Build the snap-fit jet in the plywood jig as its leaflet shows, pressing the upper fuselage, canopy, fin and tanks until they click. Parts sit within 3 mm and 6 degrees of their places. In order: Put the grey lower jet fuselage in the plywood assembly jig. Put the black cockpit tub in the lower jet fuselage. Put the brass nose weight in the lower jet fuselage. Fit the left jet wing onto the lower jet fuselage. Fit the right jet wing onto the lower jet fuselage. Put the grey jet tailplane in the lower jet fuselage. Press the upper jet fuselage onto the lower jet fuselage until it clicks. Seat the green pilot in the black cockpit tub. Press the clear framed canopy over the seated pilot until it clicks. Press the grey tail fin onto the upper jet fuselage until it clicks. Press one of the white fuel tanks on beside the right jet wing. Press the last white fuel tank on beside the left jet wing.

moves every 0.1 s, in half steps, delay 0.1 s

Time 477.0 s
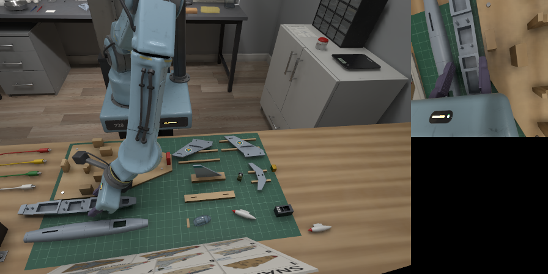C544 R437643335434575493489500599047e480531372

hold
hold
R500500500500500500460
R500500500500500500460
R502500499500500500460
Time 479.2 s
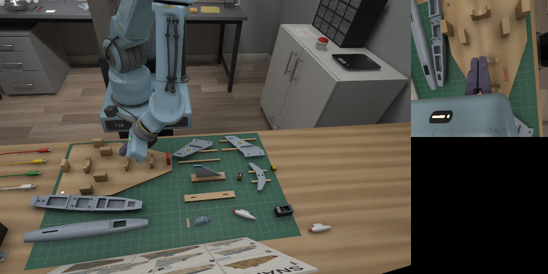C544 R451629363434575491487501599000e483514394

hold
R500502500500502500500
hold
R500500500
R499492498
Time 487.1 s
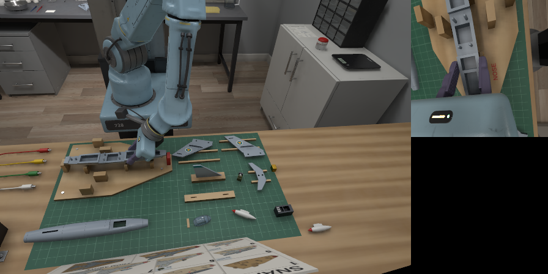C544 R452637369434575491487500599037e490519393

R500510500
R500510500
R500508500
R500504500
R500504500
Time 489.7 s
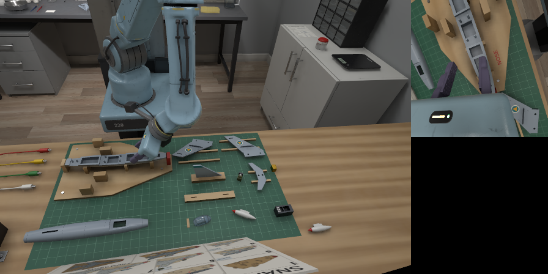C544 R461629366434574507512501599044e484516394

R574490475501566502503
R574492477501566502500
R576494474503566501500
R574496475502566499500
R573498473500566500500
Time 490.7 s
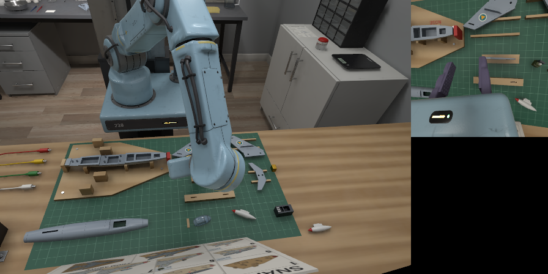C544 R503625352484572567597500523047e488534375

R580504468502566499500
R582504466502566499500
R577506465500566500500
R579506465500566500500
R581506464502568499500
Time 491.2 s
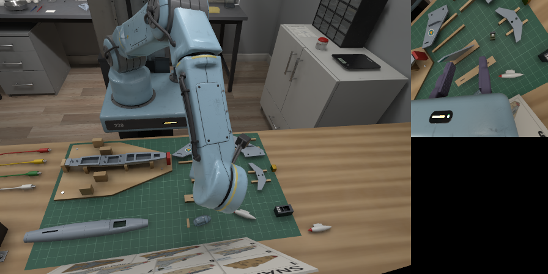C544 R525625343526571565593500463047e490540371

R578508463501566497500e530512516
R576510461499566498500
R578512461500568500500
R573514460500566500500
R570518461499564498500
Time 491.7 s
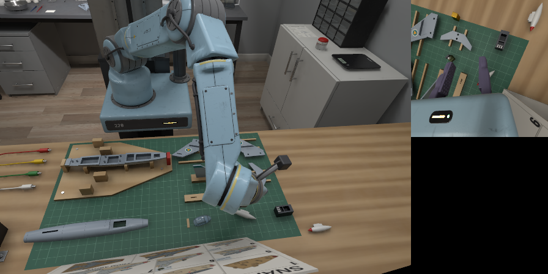C544 R546627332560570540555500417047e498544375

R566524462497560499500
R550534472498546501500
R534538481500528500500
R515532489500514500500
R503522497498506501500
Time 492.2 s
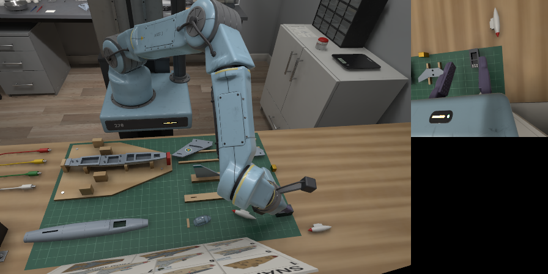C544 R560634324571569514519501402047e507549380

R500510500
hold
hold
R498502501
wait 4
R505506503500500500486
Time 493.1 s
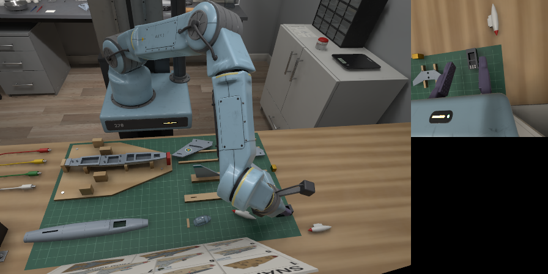C544 R560636324571569512517500401047e508550380

R511514507502502499500
R514524510
R512528511502502499500e516520503
R509524508
R504514505
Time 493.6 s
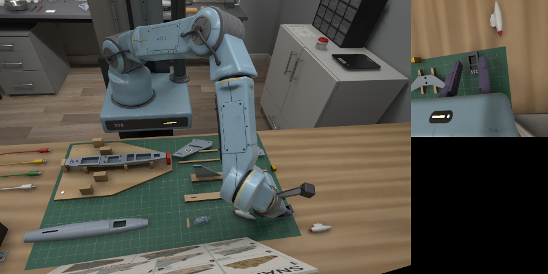C544 R563642326572568512516501401033e511554381

R501506502
hold
hold
R500500500500500500467
hold
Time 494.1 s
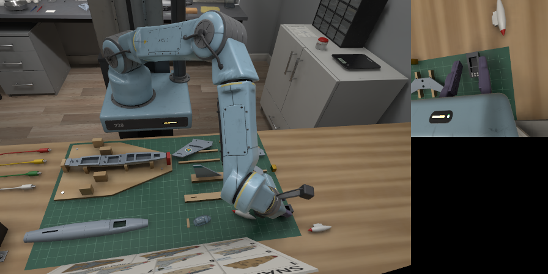C544 R563643327572568512516501401033e511555381

hold
hold
hold
hold
hold
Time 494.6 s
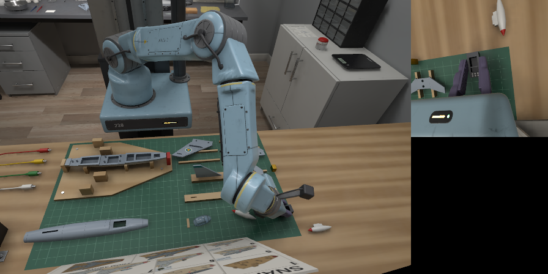C544 R563643327572568512516501401020e511555381

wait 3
R500488500
R496472501500498500500
R489450506500490500500
R476438512500476500500
R460440521500458500500
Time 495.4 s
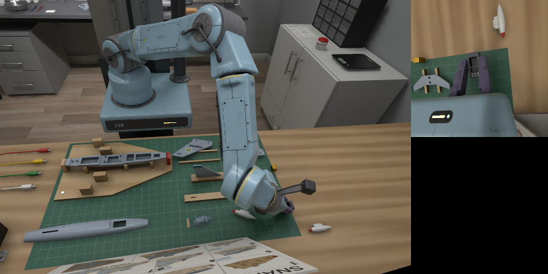C544 R562635327571568516521501402020e508548381

R444454528500442500500
R433468534502434499500
R430476537502432499500
R424482539500430500500
R422484537500432500500
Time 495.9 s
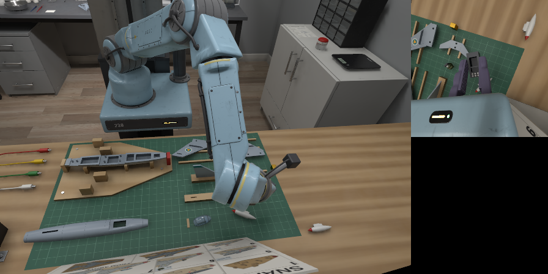C544 R548626335557568546564500423020e498544375

R420488538503432501500
R419490536503432501500e479494488
R418492534500434500500
R418494534500434500500
R415494535500434500500
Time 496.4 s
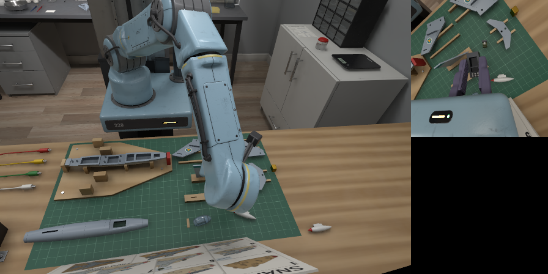C544 R527622345520568570596499473020e491541371

R417496535500434500500
R416496533500432500500
R417498530501434502500
R419498530501436502500
R419500530500432500500
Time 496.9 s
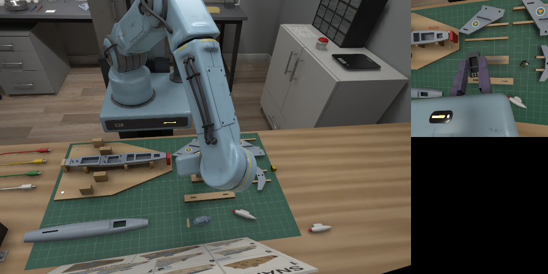C544 R502621355473569567592498538020e487531376

R421500527500432500500
R422502525500434500500
R424504524500434500500
R424504526500432500500
R430506524500432500500
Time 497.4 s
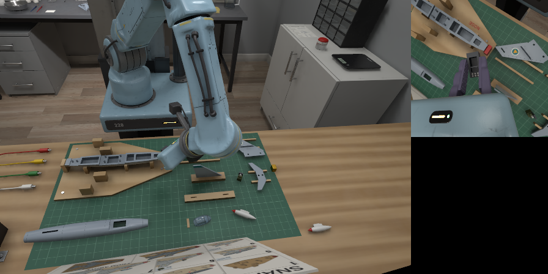C544 R482622361442569543558498581020e485523384

R433510521498432501500
R439514519498434501500
R445520517500436500500
R460530513499452498500
R474536510499468498500e523510507
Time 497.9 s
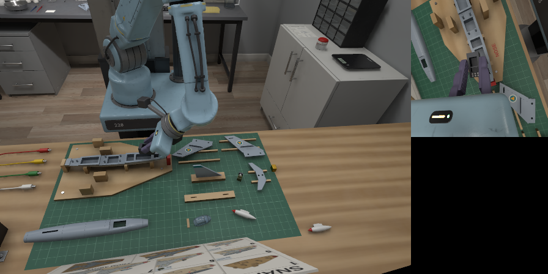C544 R465625367428570502501499600020e484515394

R487530506500484500500e523514501
R497518503
R500508500
hold
hold
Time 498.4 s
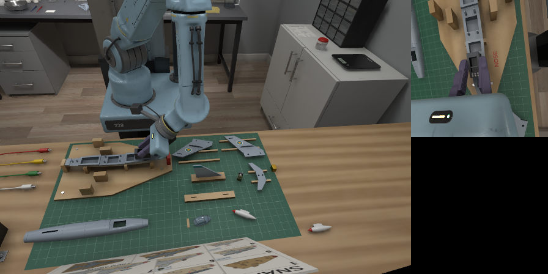C544 R461631368429570491487499599020e488517394

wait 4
R501504502499502503500
hold
R500504500
R500506500
R500506500
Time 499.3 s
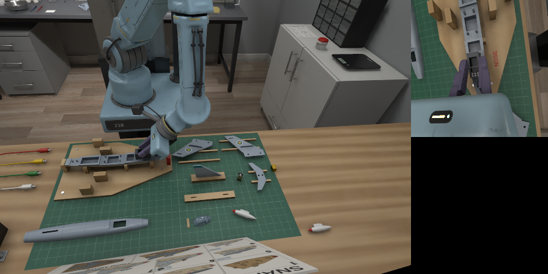C544 R461632368428569491488500599020e489518394

R500506500
R500506500
R500508500
R500510500
R500510500
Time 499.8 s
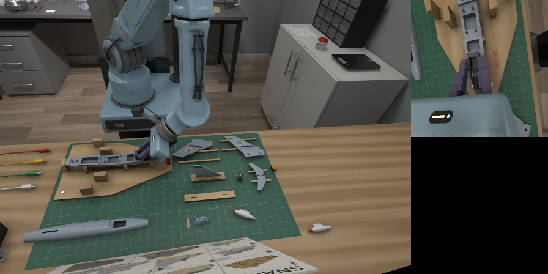C544 R461634368428569491487500599020e490520392

R500508500
hold
R500504500
hold
R500500500
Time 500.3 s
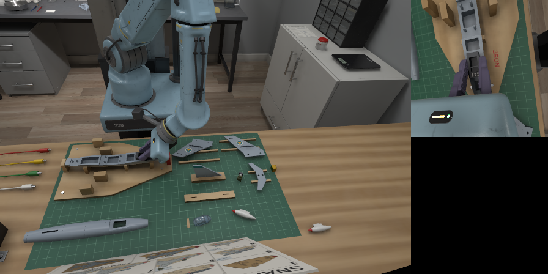C544 R461636368428569491487500599020e491521392

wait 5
R500500500500500500510
R500500500500500500507
hold
hold
hold
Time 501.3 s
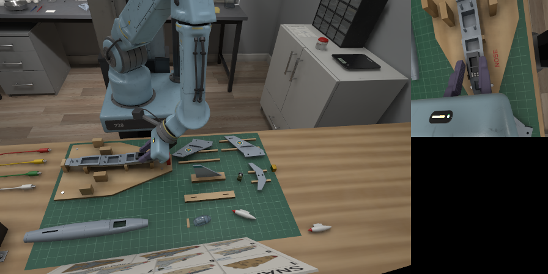C544 R461636368428569491487500599027e491521392

R501500502
R501500504
hold
hold
R500488500
R504474501500498500500
